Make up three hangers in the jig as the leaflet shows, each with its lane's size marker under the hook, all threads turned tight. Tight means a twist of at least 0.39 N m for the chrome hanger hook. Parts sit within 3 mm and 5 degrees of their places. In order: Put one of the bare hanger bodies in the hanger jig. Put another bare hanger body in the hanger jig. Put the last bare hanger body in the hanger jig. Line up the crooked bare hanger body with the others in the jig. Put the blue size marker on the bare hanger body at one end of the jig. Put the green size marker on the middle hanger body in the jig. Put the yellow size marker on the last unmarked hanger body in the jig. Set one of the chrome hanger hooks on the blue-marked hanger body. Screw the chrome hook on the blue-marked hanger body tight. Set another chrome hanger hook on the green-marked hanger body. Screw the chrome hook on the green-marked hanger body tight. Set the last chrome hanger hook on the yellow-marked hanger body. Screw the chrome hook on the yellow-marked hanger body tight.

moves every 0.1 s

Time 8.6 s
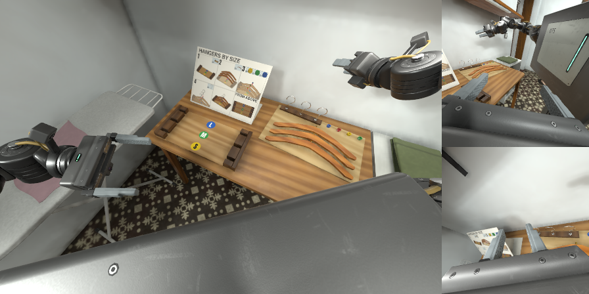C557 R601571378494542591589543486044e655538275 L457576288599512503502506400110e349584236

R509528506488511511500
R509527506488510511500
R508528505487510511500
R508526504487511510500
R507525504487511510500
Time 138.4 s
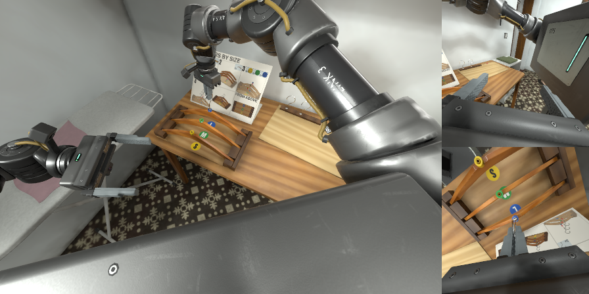C557 R486612388500600500429500570003e525526338 L457576288599512503502506400110e349585236

R500500500500518500500
R500500500500536500500
R500500500500544500500e499513503
R500500500500544500500
R501500500500542500500
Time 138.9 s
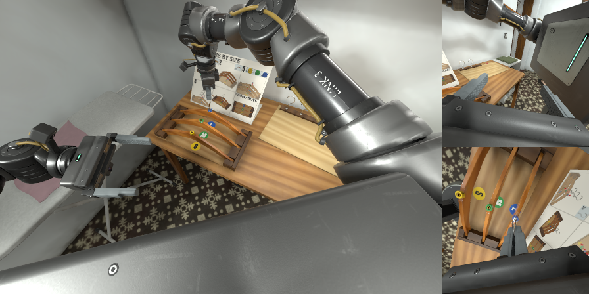C557 R486613388500600500488500599003e524531339 L457576288599512503502506400110e349585236

R500500500500540500500
R500500500500536500500
R500500499500532500500e502501501
R500500500501527500500
R501500500500523500500e503499501
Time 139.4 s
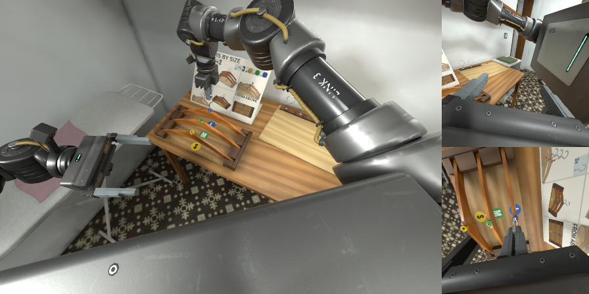C557 R486612388500600500545500589003e524533339 L457576288599512503502506400110e349585236

R500500500500520500500
R500500500500518500500e501498500
R500500500500516500500
R500500500500514500500
R500500500500509500500
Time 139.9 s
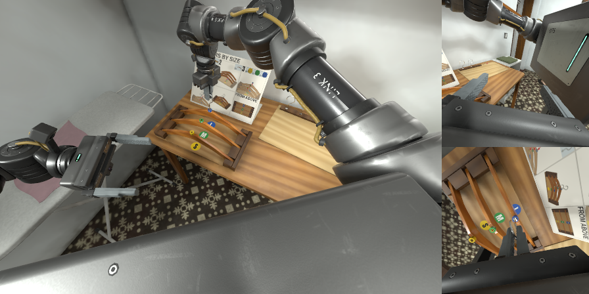C557 R486612388500600500567500575007e524533339 L457576288599512503502506400110e349585236

R500500501500505500500
hold
hold
R500500500500502500529
hold
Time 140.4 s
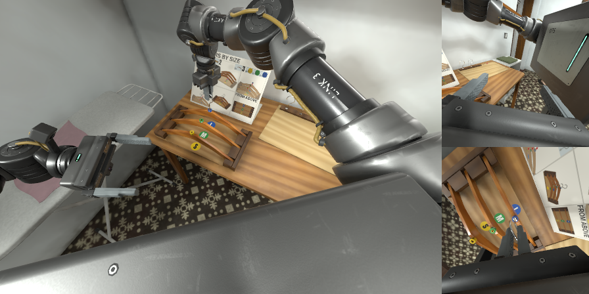C557 R486612388500600500568500574017e524533339 L457576288599512503502506400110e349585236

hold
hold
hold
R500500499
hold
hold
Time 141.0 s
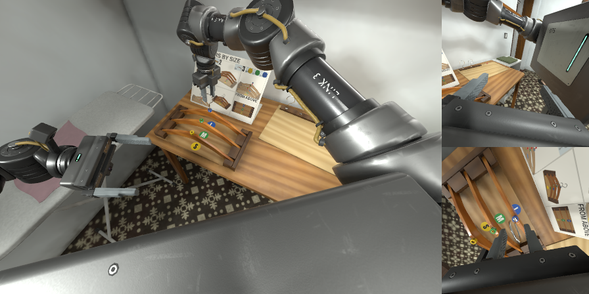C557 R486613388500600500569500573036e524533339 L457576288599512503502506400110e349585236

hold
R500489500
R500478500e501482496
R501470500500500501500
R503469501
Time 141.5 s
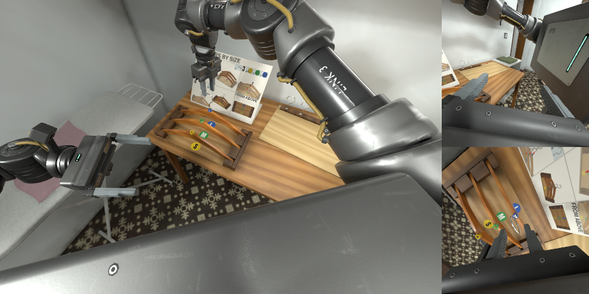C557 R486603388499600500569500573036e524527338 L457576288599512503502506400110e349585237

R507479504498500503500
R513494507497500505500
R523508513495501508500
R533517518493501512500
R540521519493501514500
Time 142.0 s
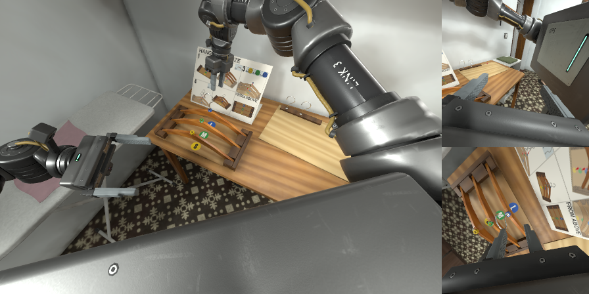C557 R497604395485599492568516571036e534527342 L457576288599512503502506400110e349585236

R545521518494501515500
R548520514496501514500
R550518511498501512500e555518509
R552515508500502511500
R554513504502503509500
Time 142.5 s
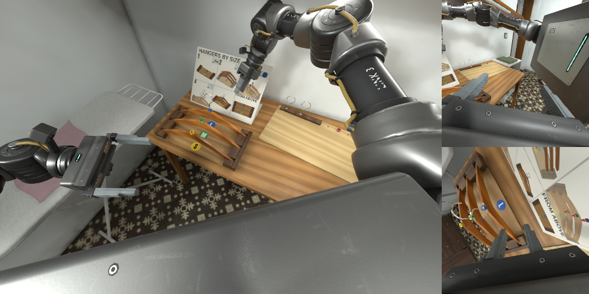C557 R523614401463592488564535568036e564537348 L457576288599512503502506400110e349585236

R555509500504502507500
R555506496505502506500
R555503493507503504500
R555502490509504502500
R555500487511504501500
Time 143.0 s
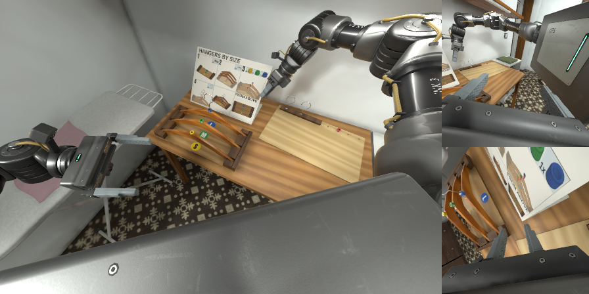C557 R553617398456590502565531569036e602540340 L457576288599512503502506400110e349585236

R555500486512504501500
R556501488512504501500
R556504491511503501500
R556507494512503500500
R556510497512503501500
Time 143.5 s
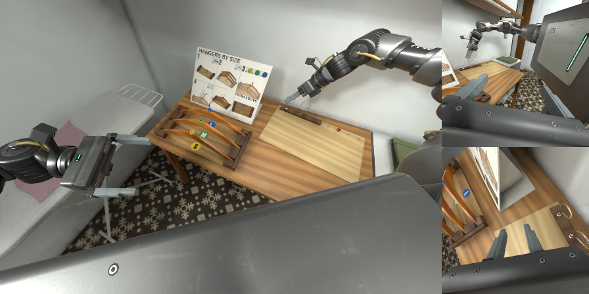C557 R583619394456586525570516570036e631544320 L457576288599512503502506400110e349585236

R555513501511503502500
R554516505511503502500
R552519508512502502500
R552522511512502502500
R549523514510502502500
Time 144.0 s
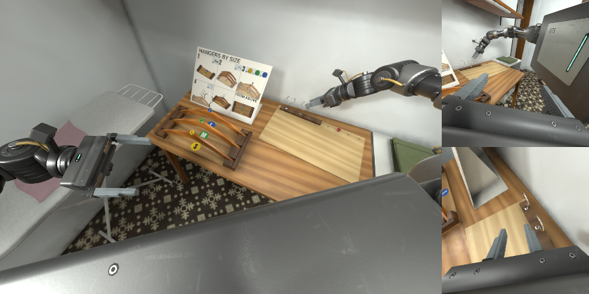C557 R611628398453577544572504569036e642552307 L457576288599512503502506400110e349585236

R542522515509501503500
R531518513507501502500
R519512509505501501500
R508505505
hold
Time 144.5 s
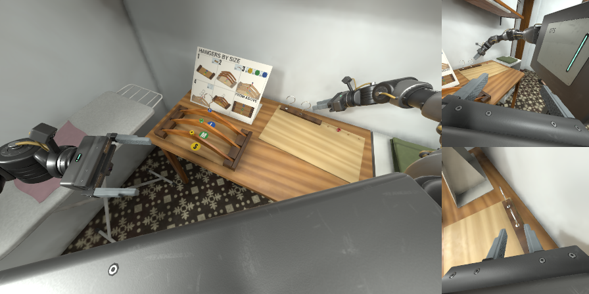C557 R623635403452572551573500569036e640558309 L457576288599512503502506400110e349585236

hold
hold
R497507504
R493514508
R489520511
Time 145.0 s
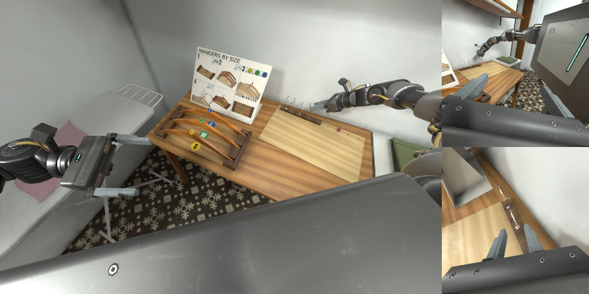C557 R621639405452571551573500569036e638560311 L457576288599512503502506400110e349585237

R487524513
R486525514
R488522513
R491518510
R494512507
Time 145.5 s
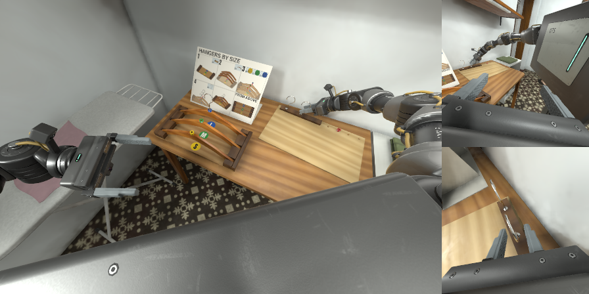C557 R615651411452572551573500569036e630569319 L457576288599512503502506400110e349585236

R497506503
hold
R500500500
R500500500501500500464
hold
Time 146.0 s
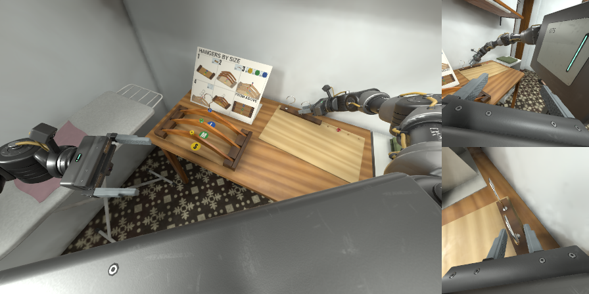C557 R614652412452571551573500569028e629570320 L457576288599512503502506400110e349585236

R500500500500500500500
hold
hold
hold
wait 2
R500489500
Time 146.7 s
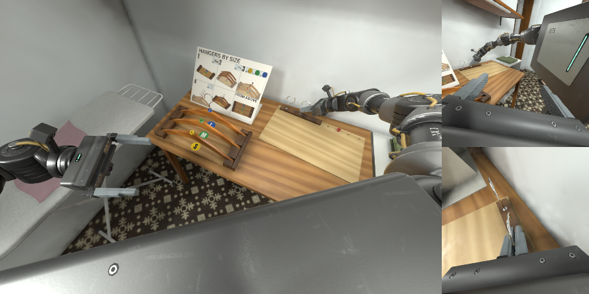C557 R614651412452571551573500569003e628570320 L457576288599512503502506400110e349585236

R499479499
R494477497
R487480495500499500500e510481494
R475485491500498500500
R464489488500497500500
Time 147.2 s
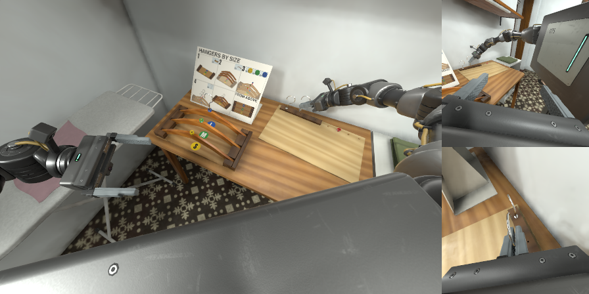C557 R607641409451571551572499570003e634561316 L457576288599512503502506400110e349585236

R455490484500496500500
R448489482499496501500
R447489481499496501500
R445488482500496500500
R446489482500496500500
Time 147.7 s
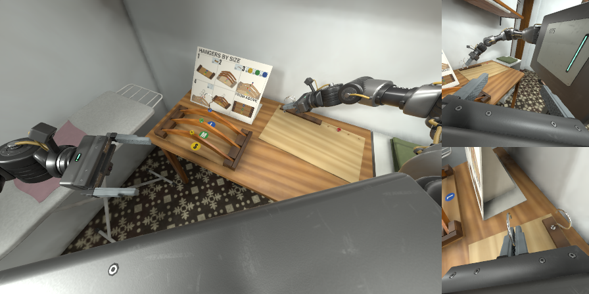C557 R579635399448571547567500574003e637557314 L457576288599512503502506400110e349585237

R446489482500496501500
R447489481500496500500e493494509
R446488481500495500500e489492514
R446488482500496500500e487496515
R446489482499496500500e484500517
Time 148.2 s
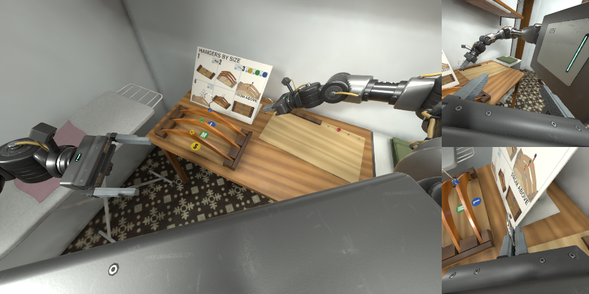C557 R550629389445571543561500579003e632555319 L457576288599512503502506400110e349585237

R446489481499496500500e483498518
R446489481500496501500e478497521
R446489481500496500500e474496523
R446488482500496500500e472494524
R446489481500496500500
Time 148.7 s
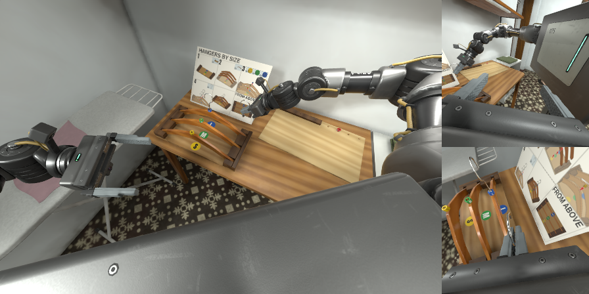C557 R522623379442571539555500583003e620553330 L457575288599512503502506400110e349584237

R446489482500496500500
R447488482500496500500
R447489481500496500500
R449489482500496500500e458492521
R452490483500497500500e457491518
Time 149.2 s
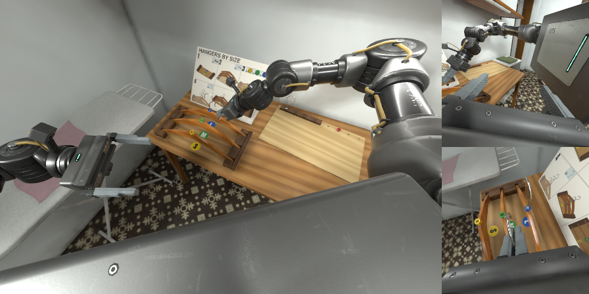C557 R493618369439571534549500587003e599551342 L457576288599512503502506400110e349585236

R464492488500498500500e467494513
R477495492500498500500e478496508
R490497496
R498500498
hold
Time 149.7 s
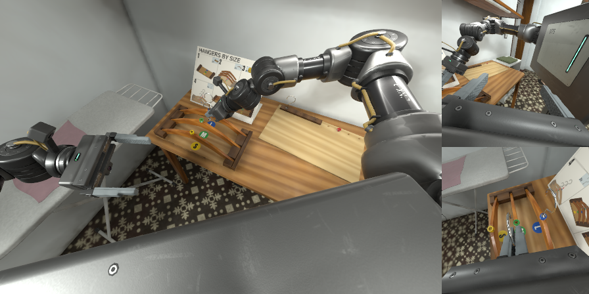C557 R485615366438571533547500588003e588548346 L457575288599512503502506400110e349584237

hold
R492501505
R484502509
R478503512
R478503512
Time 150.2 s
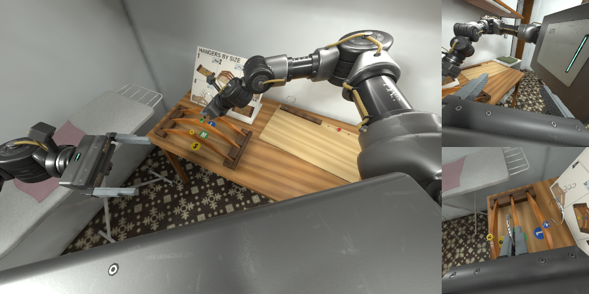C557 R478616370438572533547500588003e583549347 L457575288599512503502506400110e349584237

R484503508
R492504504
R497505502
R499505501
R500505500
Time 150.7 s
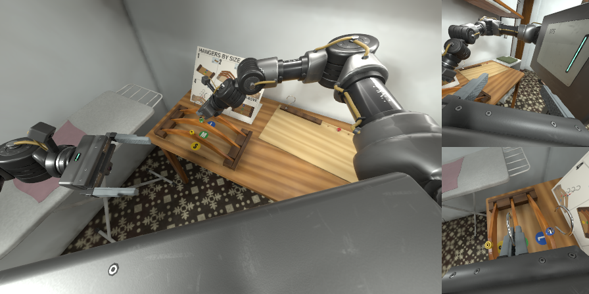C557 R474619372438571533547500588003e578551348 L457575288599512503502506400110e349584237

R500506500
R500506500
R500505499
R501504499
hold
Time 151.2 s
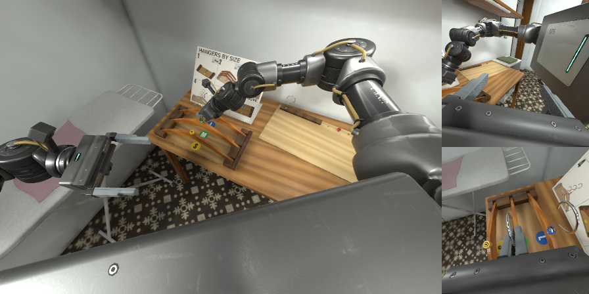C557 R474621372438571533547500588003e578553348 L457575288599512503502506400110e349585237

R500501501
hold
R500501500500500500511
hold
hold
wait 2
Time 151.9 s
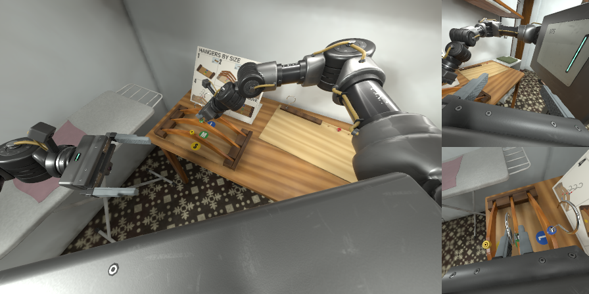C557 R475621372438571533547500588014e578553348 L457575288599512503502506400110e349584236

R500498500499500497500
R500497500497500493500
R500495500494500489500
R501494500492500486500
R501492499491500484500
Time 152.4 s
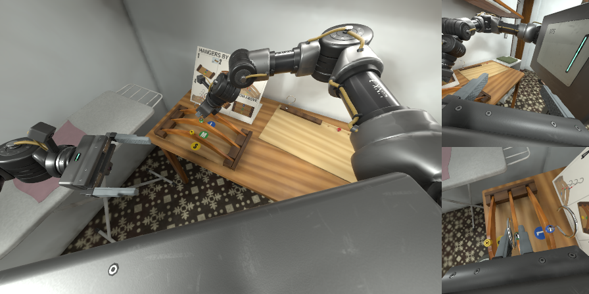C557 R475620372449582527547500588014e570545349 L457575288599512503502506400110e349585237

R502491499491500483500
R502491499491500483500
R502491499491500483500
R503491499491500483500
R502491499492500483500
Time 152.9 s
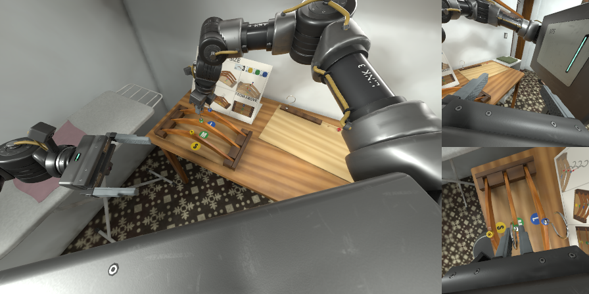C557 R476615371477597512547500588014e549533347 L457575288599512503502506400110e349585237

R502491498492500484500e454482487
R502491498492500486500e455483485
R501492499494500489500e464488486
R501495499497500493500e475494490
R501498500499500496500e487497494
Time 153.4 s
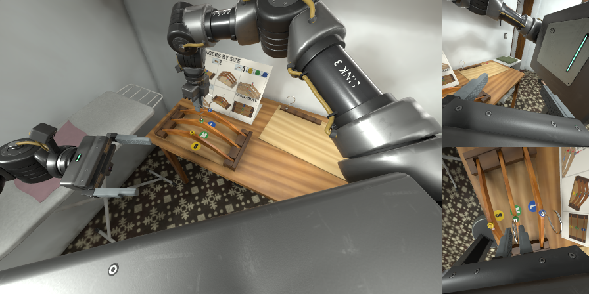C557 R477611370499600500547500588014e530527340 L457576288599512503502506400110e349585237

Re495498497
R501500500
R501499500500500500486
hold
R500500500
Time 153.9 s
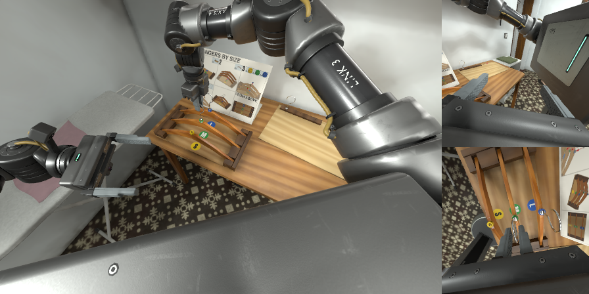C557 R477611370500600500547500588014e528526339 L457576288599512503502506400110e349585237

hold
hold
hold
hold
hold
R500500500500503500500
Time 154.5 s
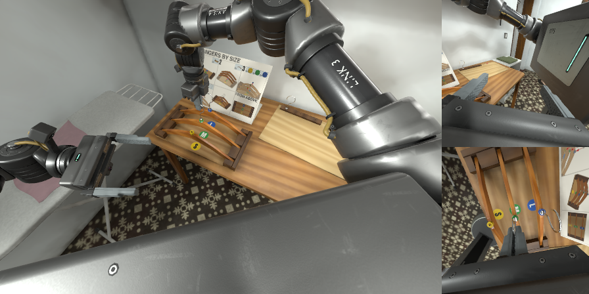C557 R477611370500600500547500588003e528526339 L457576288599512503502506400110e349585237

R500500500500516500500e500500500
R500500500500531500500
R500500500500543500500e501499500
R500500500500552500500e501497499
R500500500500555500500e502500500
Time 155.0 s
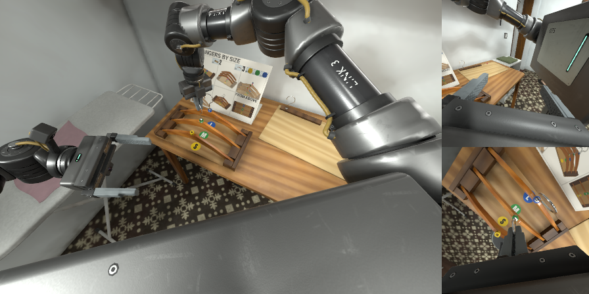C557 R477611370500600500589500546003e528526339 L457576288599512503502506400110e349585236

R500500500500557500500e501501500
R501500500500556500500e500499500
R500500500500556500500e500497499
R501500500500556500500e500499500
R500500500500556500500e500500500
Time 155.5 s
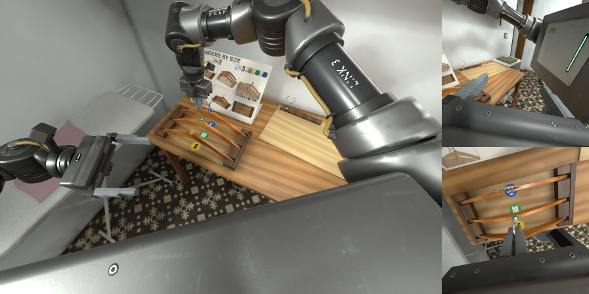C557 R477611370500600500585500447003e528526339 L457576288599512503502506400110e349585236

R500500500500556500500e500503501
R500500500500556500500e500503501
R501500500500557500500e500502501
R501500500500556500500e500499500
R500500500500556500500e498498499
